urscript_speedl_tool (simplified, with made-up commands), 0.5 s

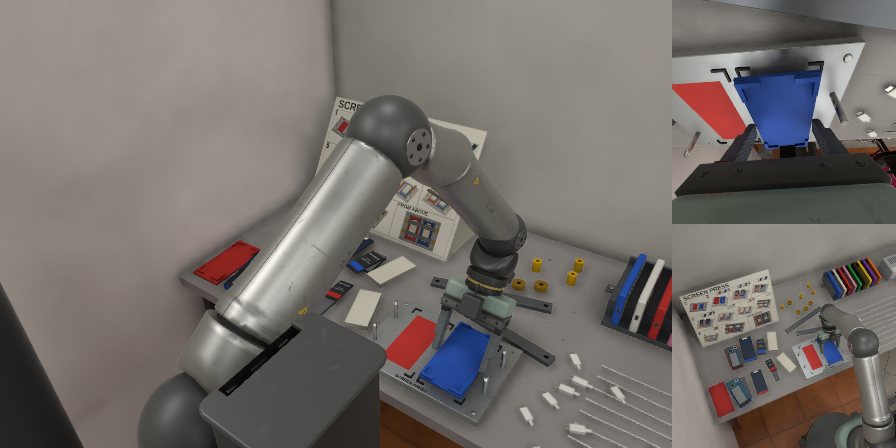R 179 716 667, -31 88 -36, 79 3 -61, 79. Camera 757, -3 55 84, 100 5 0

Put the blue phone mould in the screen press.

speedl(in_tool([0.004, 0.000, 0.010, 0.01, 0.00, 0.02]), a=5)
rq_move(86)
